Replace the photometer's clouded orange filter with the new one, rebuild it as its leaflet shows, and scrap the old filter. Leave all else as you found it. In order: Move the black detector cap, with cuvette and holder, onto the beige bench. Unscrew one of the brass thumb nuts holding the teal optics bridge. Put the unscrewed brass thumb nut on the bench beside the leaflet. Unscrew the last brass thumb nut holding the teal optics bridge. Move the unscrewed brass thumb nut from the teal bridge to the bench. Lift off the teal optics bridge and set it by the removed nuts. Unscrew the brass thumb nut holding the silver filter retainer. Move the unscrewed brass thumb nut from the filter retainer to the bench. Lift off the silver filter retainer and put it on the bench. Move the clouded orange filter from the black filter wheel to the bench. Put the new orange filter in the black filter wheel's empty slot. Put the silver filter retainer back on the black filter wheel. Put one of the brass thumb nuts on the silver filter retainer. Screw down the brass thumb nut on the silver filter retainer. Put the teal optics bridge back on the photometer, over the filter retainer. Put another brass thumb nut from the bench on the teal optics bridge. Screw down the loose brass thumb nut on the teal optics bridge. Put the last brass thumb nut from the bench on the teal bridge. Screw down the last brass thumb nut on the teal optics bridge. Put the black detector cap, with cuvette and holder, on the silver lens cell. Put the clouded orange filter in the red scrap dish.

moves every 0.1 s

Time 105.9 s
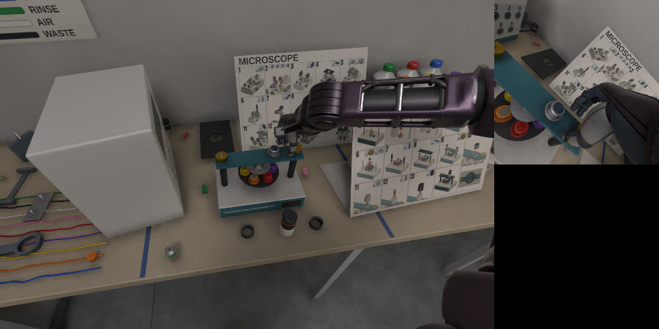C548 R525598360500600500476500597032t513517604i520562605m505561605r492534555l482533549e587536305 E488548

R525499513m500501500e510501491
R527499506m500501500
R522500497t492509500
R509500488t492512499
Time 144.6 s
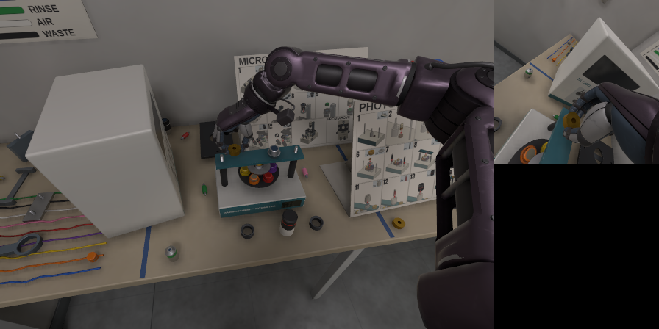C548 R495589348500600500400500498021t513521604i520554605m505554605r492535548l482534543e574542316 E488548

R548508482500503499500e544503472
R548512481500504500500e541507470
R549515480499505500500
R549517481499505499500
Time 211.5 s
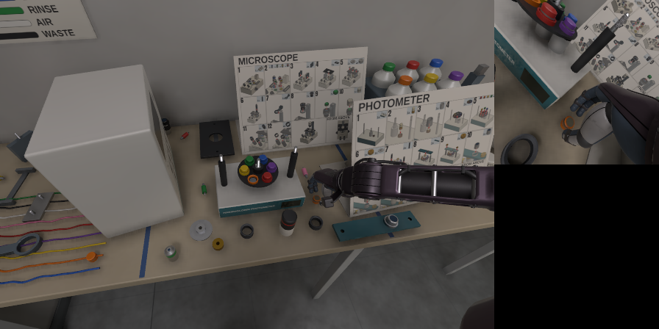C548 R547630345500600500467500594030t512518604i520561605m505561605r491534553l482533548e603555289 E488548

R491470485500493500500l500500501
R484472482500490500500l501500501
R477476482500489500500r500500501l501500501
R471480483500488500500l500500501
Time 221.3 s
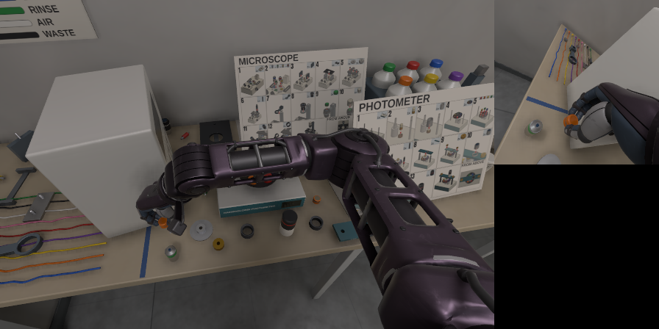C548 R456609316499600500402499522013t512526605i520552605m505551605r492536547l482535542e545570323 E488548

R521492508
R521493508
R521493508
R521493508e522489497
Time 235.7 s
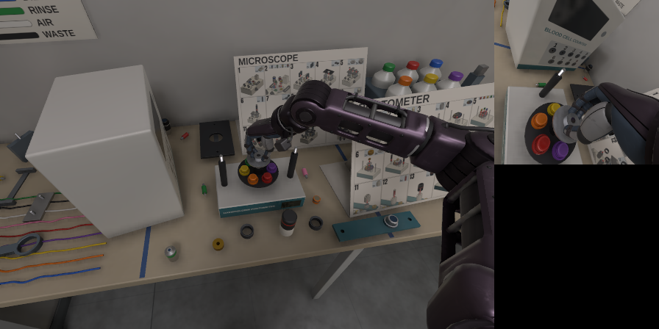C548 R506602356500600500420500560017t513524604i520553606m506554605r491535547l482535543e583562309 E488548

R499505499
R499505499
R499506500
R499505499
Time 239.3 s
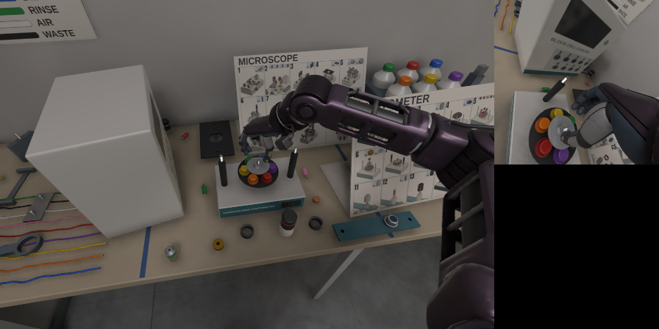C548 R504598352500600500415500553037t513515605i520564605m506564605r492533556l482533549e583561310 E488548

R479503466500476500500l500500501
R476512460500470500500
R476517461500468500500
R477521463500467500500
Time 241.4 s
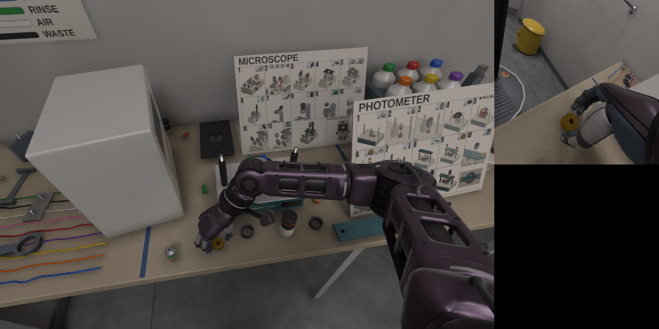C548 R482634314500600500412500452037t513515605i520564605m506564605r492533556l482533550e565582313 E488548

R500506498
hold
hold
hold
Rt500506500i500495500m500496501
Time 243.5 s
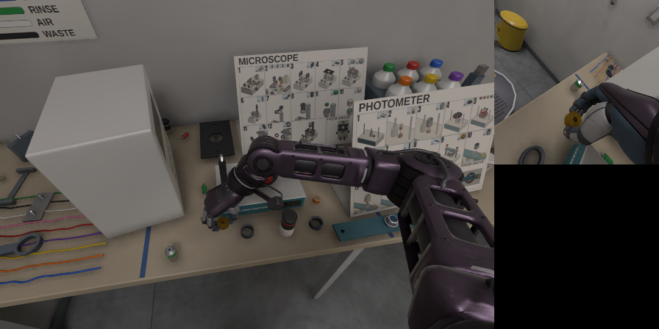C548 R487619322500600500404500471021t513523604i520556606m505557605r492533550l482533545e572574314 E488548

R521465536500525500500t501514496i499493498m500493497
R522468537500525500500
R523470539500525500500r500501499l500501499
R523472539500523500500
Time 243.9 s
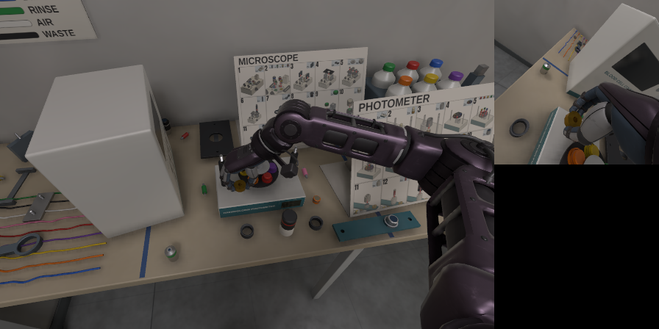C548 R497605339500600500400500508021t513523604i520556605m505557605r492534548l482535543e580565311 E488548

R522475538500519499500m500493498
R520481533501512499500t501515496r499501499
R516490526501507500500i499493498
R510501517
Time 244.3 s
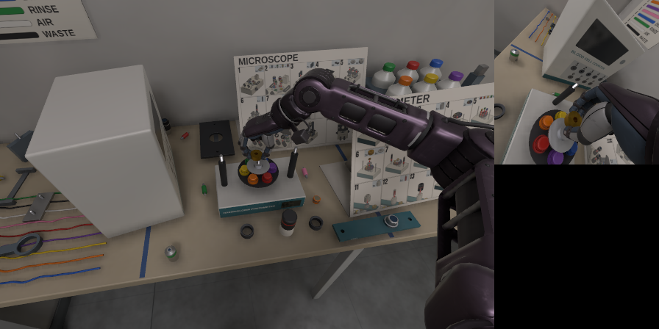C548 R506597353500600500404500528021t513523604i520556605m506557605r491535547l482535543e582561310 E488548

R504506508
R501504502
hold
R499499499
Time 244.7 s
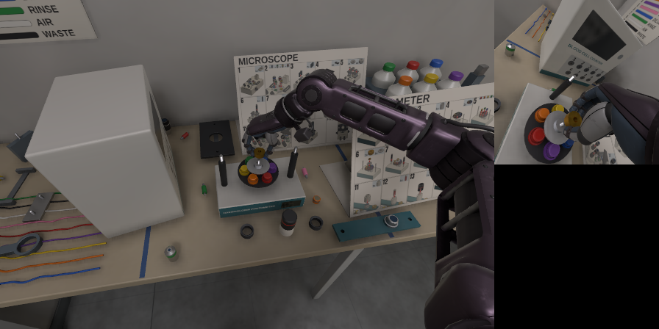C548 R507599356500600500404500529021t513523604i520556605m506557605r491536547l482535542e582562310 E488548

hold
R499500499500500499500
R498501498
R498503498
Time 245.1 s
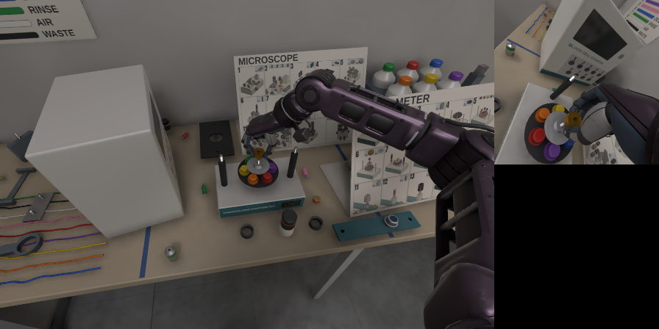C548 R507600355500600500404500529021t513523604i520556605m506557605r491536547l482535542e581562310 E488548

R499504498
R499505498
R499505499
R499505499
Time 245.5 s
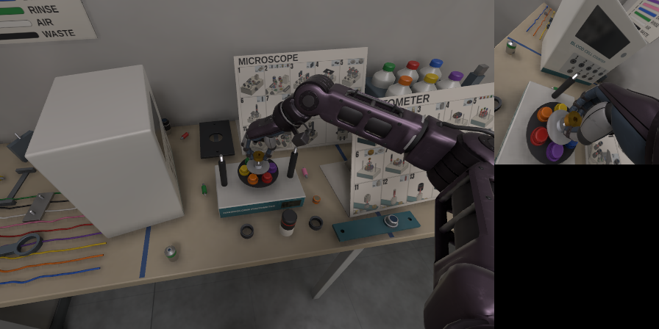C548 R507602355500600500404500529021t513523604i520556605m506557605r491536547l482535542e581563310 E488548

R499505499
R499505499
R499505499
R499503499
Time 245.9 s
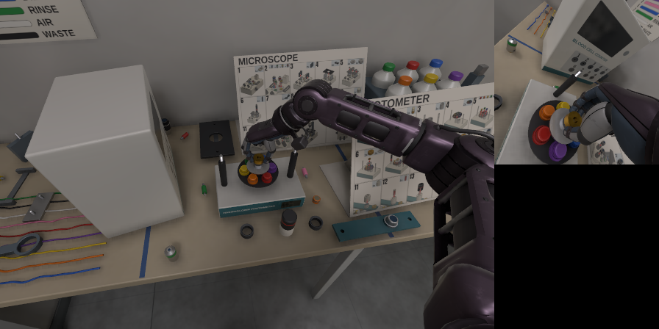C548 R507604355500600500404500529021t512523605i520556605m506557605r491536547l482535542e581564310 E488548

R499501499
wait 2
R499501499500507500500e504495498
R499501499500517500500
R499501499500526500500
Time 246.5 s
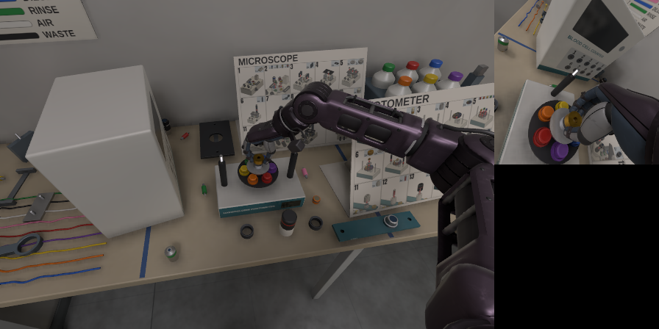C548 R507605355500600500408500540021t512523604i520556605m506557605r491536547l482535542e583563310 E488548

R499501499500533500500t503515495r500501500
R499501499500537500500
R499501500500535500500
R499500500500523500500
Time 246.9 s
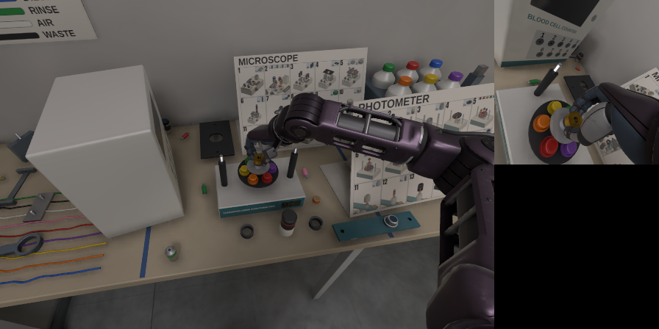C548 R507605355500600500439500579021t512523604i520556605m506557605r491536547l482535542e582564310 E488548

hold
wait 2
R499501499t501508498i499496499m500496499
Rt499500500i500499500m500499500
Rt500498500i500502500m500502500
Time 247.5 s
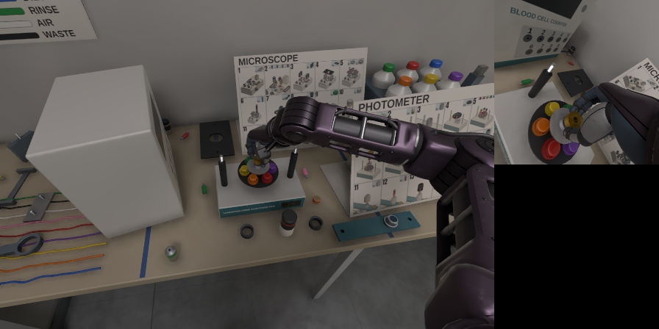C548 R507605355500600500445500584023t512521604i520556605m506557605r491536547l482535542e582564310 E488548

Rt500496500i500504500m500504500
Ri500505500m500504500
Rt500497500i500503500m500503500
Rr500498502l500499503
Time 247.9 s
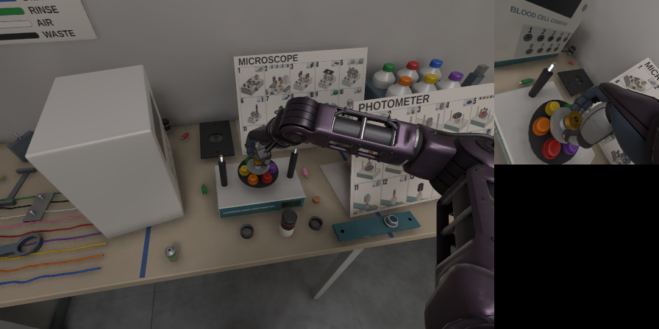C548 R507605355500600500445500584031t512518604i520561605m506561605r491536547l482535543e582564310 E488548

Ri500501500r500499502
Rr500499505l500498505
Rl500499502
Rl500500501
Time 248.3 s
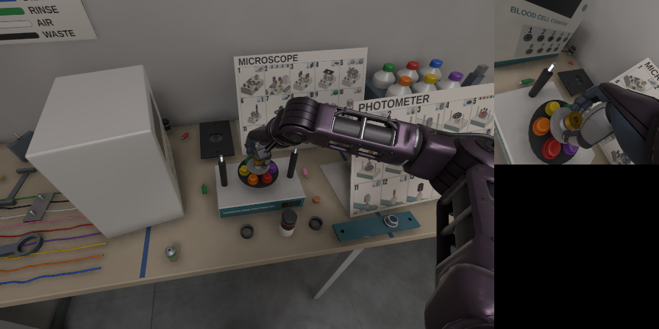C548 R507605355500600500445500584032t512517604i520562605m506562605r491535552l481533547e582564310 E488548

Rr500500502l501500501
hold
R501499496r500500502
R504498491l500500501
R510498494l500500501
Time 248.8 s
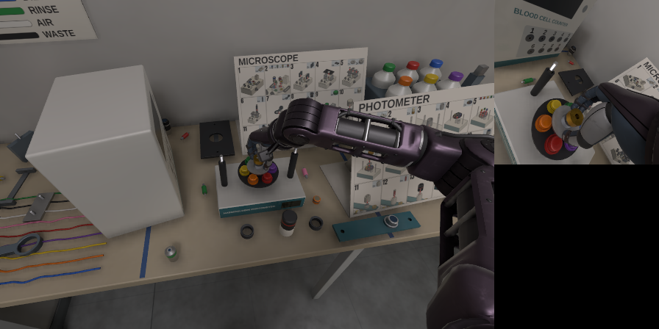C548 R508604353500600500445500583035t512517604i520564605m506565606r492535554l482533549e583564309 E488548

R516499505r500499501l500500501
R514499513m499496499l500500501
R503500516i498493499
R487499512
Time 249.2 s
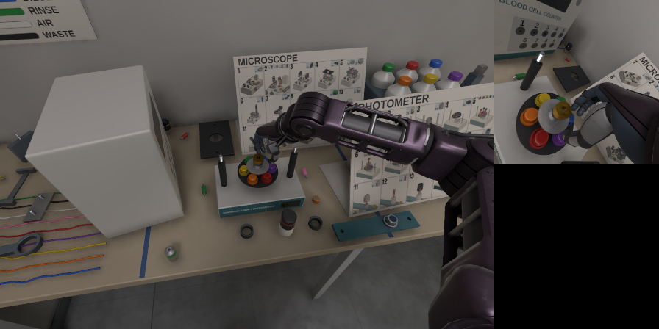C548 R511605359500600500445500584032t512517604i520561605m505562605r492534555l482533550e584563308 E488548

R474499504i500499500
R471499495i501501500
R473499487500500500500t504502500
R480499482t511508501
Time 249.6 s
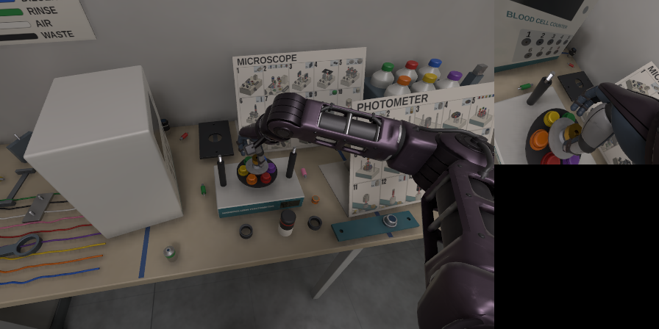C548 R500604356500600500445501583039t509510604i520562605m505562605r492534555l482533550e576565313 E488548

R494500482t511513500
R511501487t503505500e516496491
R525500494t499501500
R529499503t498499500
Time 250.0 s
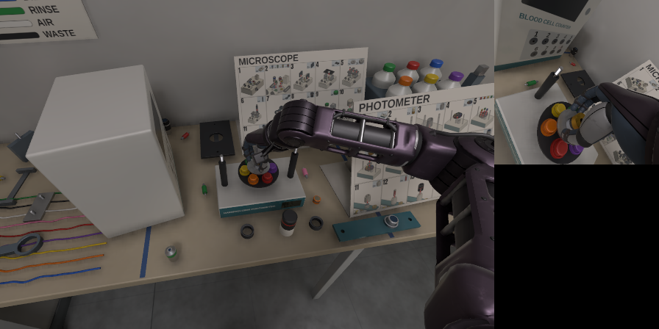C548 R506604353500600500445500583034t514518604i520562605m505566606r492534555l482533550e582564310 E488548

R526499511m500499500
R516500516t499499500i499498500m500494499
R503501516i498494500
R487500511m500499500
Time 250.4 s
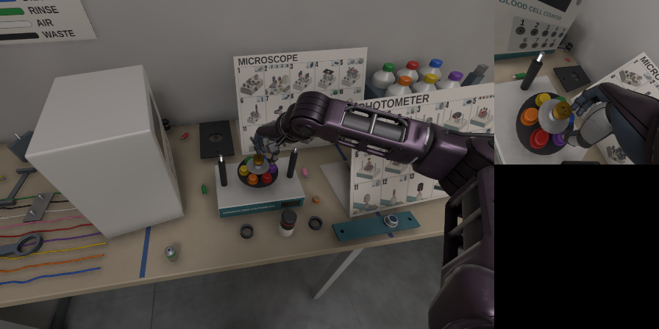C548 R511605359500600499445501584032t513517604i520562605m505561605r492534555l482533550e584563308 E488548

R474499504m500501500
R470499495m500501500
R473499487
R481499482t510509500i500501500
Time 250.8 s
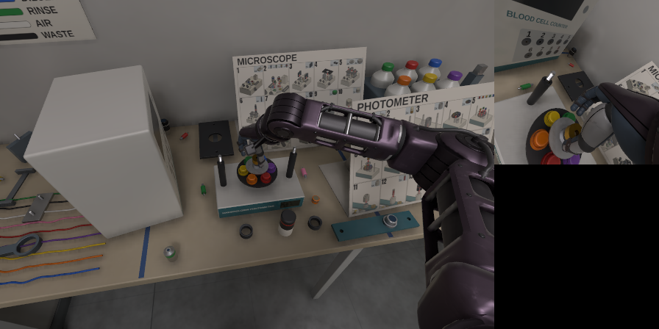C548 R500604356500600500445501583039t509510605i520561605m505562605r492534555l482533550e576565313 E488548

R494499482t509513500
R511500487t503505500
R525500494t499500500
R528500503
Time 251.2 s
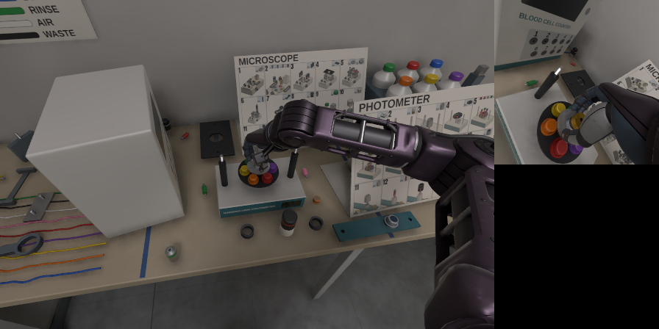C548 R507604353500600500445500583034t513518604i520562605m506567606r492534555l482533550e582565310 E488548

R525500511e516494489
R516500516i499497500m499494499e507494496
R503500516i499493499
R487500512m500499500
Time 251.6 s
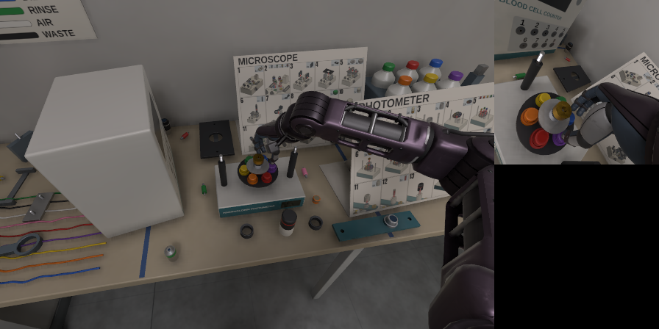C548 R511605359500600499445501584032t513517604i520561605m505562605r492534555l482533550e584563308 E488548

R474499504i500499500
R471499495i500501500
R473499486
R480499481t510508501i500501500
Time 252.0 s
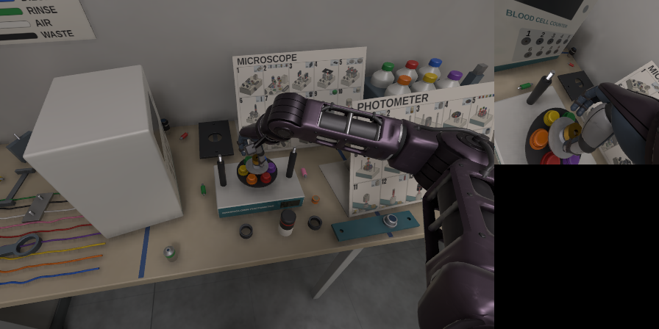C548 R500604356500600500445501583039t508510604i520562605m505562605r492534555l482533550e576564313 E488548

R493500482t511513500
R511501487t503505500
R525500494t500501500
R529499503t498499500
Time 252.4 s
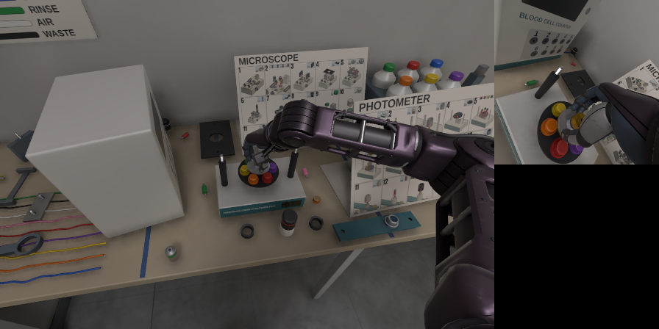C548 R505605352500600500445500583032t514518604i520562605m505563606r492534555l482533550e582564310 E488548

R525499511
R516500516t499499500
R503500516i498493500e496496504
R487500512
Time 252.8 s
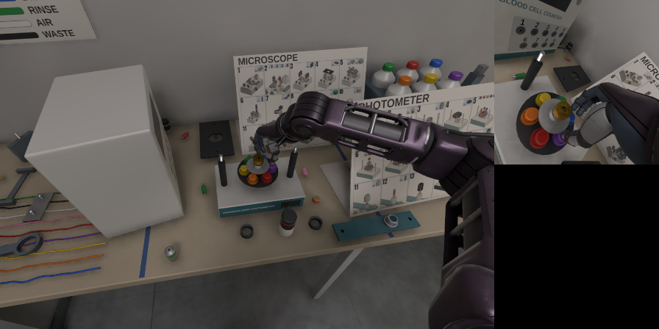C548 R511605359500600499445501584032t513517604i520562605m505562605r492534555l482533550e584563308 E488548

R474500504i500499500
R471499495
R473499486i500501500
R480499481t510508500i500501500
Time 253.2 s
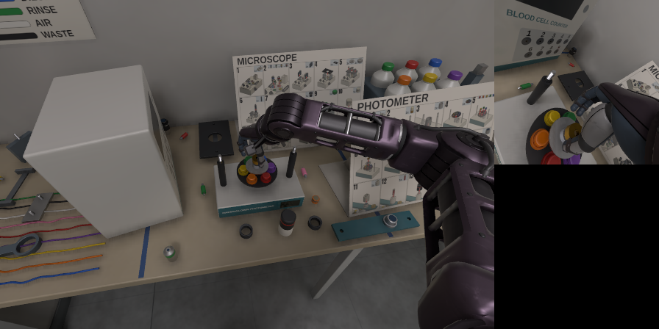C548 R500605356500600500445501583039t509510605i520561605m505562605r492534555l482533550e577564313 E488548

R493499482t510513500
R511500487t503505500
R526500495t499501500
R522500502t498499500
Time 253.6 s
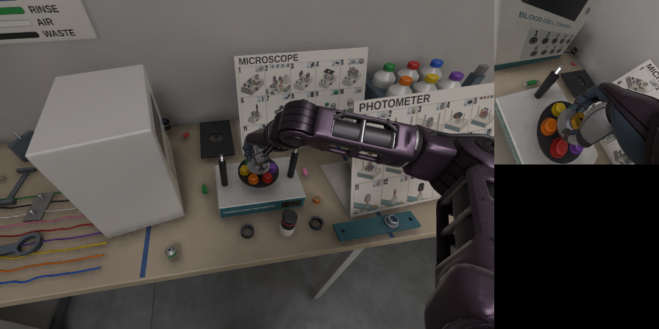C548 R506605353500600500445500583034t513518604i520562605m506566606r492534555l482533550e582564310 E488548

R505500508
R496500509
Ri500499500m500497499
Rm500499500
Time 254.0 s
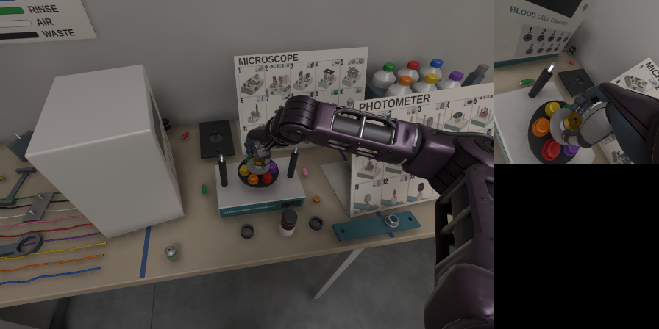C548 R506605355500600499445501583032t513517604i520562605m505561605r492534555l482533550e582564310 E488548

Rm500501500
Rm500501500
R501500496
R505499491
